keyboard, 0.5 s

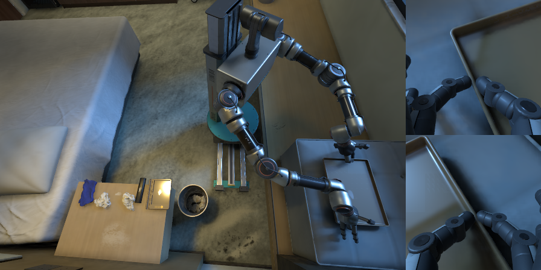R 676 1063 -1, 59 73 -35, -52 1 -85, 0, tips 0 -7 143, 23 78 145, 0 11 146, -23 85 142. L 773 1060 331, 60 72 -35, -51 0 -86, 3, tips 0 12 144, 23 -79 145, 0 -9 146, -23 -77 146. Base. Camera 1117, -6 90 43, 100 7 0

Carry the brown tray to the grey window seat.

R> d4 f27 s2 x1 L> d5 f27 s2 x3
